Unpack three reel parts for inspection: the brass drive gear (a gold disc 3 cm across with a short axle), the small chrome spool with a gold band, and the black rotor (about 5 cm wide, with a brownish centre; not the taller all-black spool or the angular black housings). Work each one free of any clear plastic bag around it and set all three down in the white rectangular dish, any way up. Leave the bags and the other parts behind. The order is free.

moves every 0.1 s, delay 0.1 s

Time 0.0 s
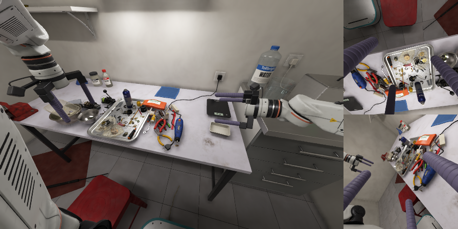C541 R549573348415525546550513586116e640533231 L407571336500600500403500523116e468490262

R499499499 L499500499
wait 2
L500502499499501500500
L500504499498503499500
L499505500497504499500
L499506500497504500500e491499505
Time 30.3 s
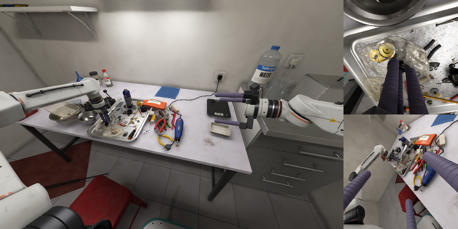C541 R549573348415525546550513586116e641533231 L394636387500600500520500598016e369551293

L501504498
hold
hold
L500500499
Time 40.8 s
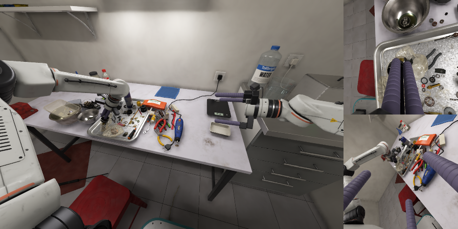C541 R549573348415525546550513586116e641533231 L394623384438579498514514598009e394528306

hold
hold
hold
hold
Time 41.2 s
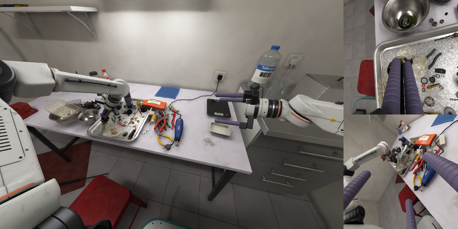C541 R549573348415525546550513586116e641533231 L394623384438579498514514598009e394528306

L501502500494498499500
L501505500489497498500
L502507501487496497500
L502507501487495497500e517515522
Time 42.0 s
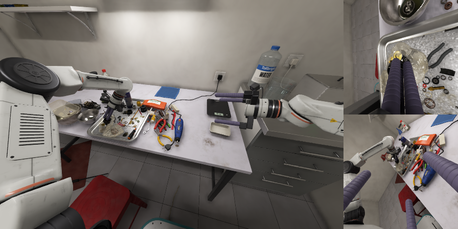C541 R549574348415525546550513586116e641533231 L395628385445577467506543590009e405536318

L501505500485495497500
L501504500486495497500
L500502500492497499500
hold
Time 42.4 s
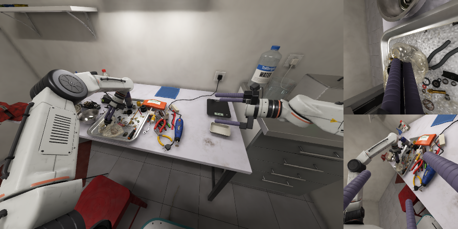C541 R549574348415525546550513586116e641533230 L396631385451570448502561580009e415546327

hold
hold
hold
hold
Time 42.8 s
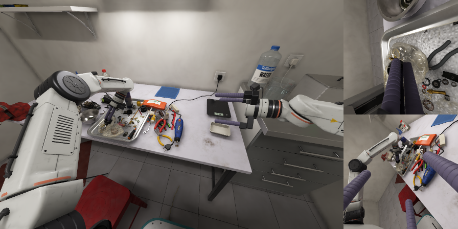C541 R549573348415525546550513586116e641533231 L396630385451570448502561579009e416547328

hold
hold
hold
hold
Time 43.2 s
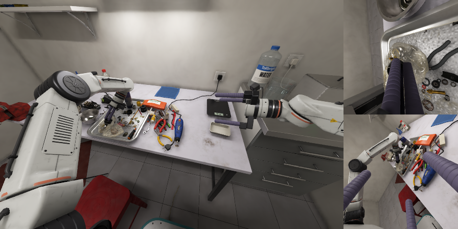C541 R549573348415525546550513586116e641533230 L396631385450569448502561579009e416547328

hold
hold
hold
hold
L499498497
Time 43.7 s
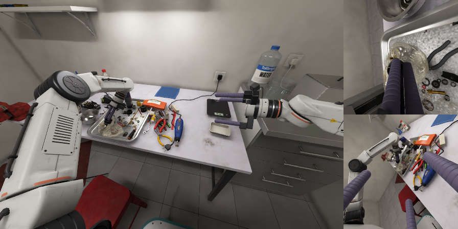C541 R549573348415525546550513586116e641533230 L396631385450569448502561579009e416547328

L498496496
L498495495
L498495495
L498495495
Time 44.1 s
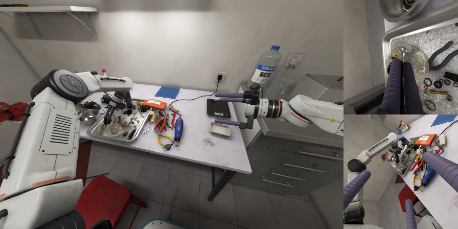C541 R549573348415525546550513586116e641533230 L395630384450570448502561580009e415546327

L498494495
L498495495
L499495495
hold
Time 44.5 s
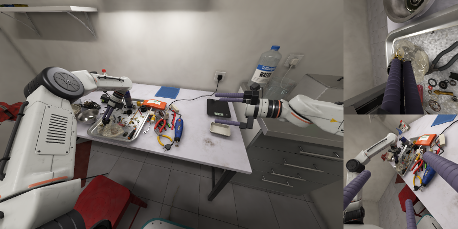C541 R549573348415525546550513586116e641533230 L394628383450570448502561580009e414543326

hold
L500499499499500500500
hold
hold
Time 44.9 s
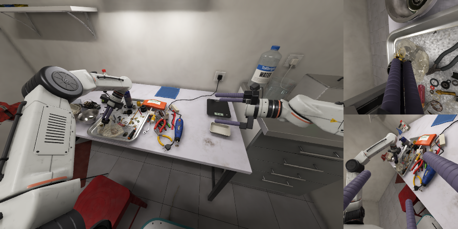C541 R549573348415525546550513586116e641533231 L394627382451569448502561579009e413543326

hold
hold
hold
L500498499
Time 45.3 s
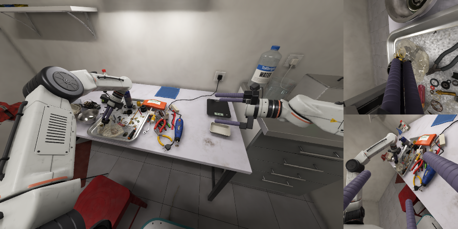C541 R549573348415525546550513586116e641533231 L394627382450569447502561579009e414543326

hold
hold
hold
L501501499506497496500
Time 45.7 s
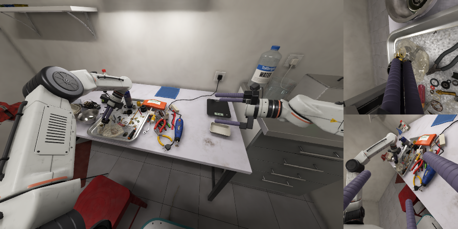C541 R549573348415525546550513586116e641533231 L394627382450569447502561579009e414543326

L502503499511494493500
L502504499513493492500
L502504500513493492500e473496483
L503504500513493491500
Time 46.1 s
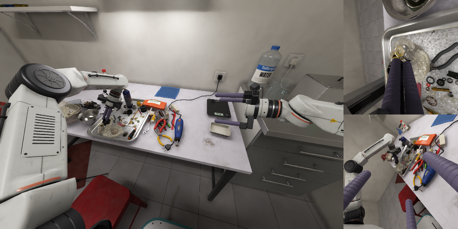C541 R549573348415525546550513586116e641533231 L395629382460579454500550586009e406540321

L503503500513493491500
L503503500513493492500
L503503500513493492500
L502503500513494492500
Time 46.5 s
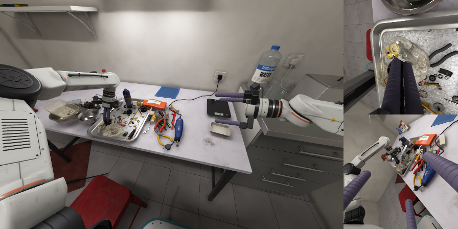C541 R549573348415525546550513586116e641533231 L396630383475591467496533594009e394538313

L502502500513494492500
L502502500513493492500e471509477
L502502500513493492500
L501502500513493491500
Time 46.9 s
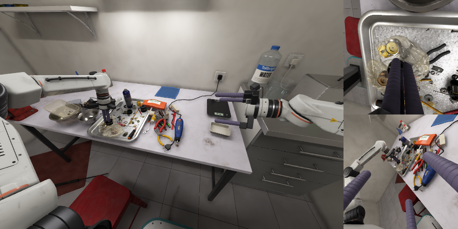C541 R549573348415525546550513586116e641533231 L397632383489598484489514598009e381540302

L501501500512494492500
L502501500507496495500
hold
hold
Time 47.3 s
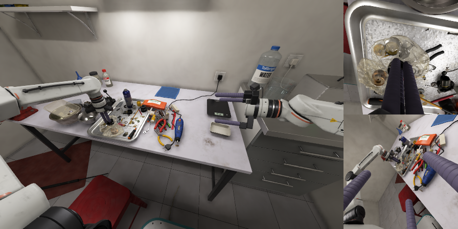C541 R549573348415525546550513586116e641533231 L398633384500600500481500598009e371545292

hold
hold
L501497500
L502497502
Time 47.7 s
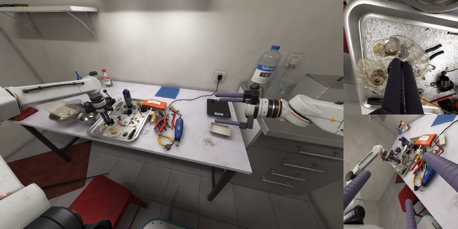C541 R549573348415525546550513586116e641533231 L398633384500600500481500598009e370545292

L503497503
L503498503
L502498501
hold
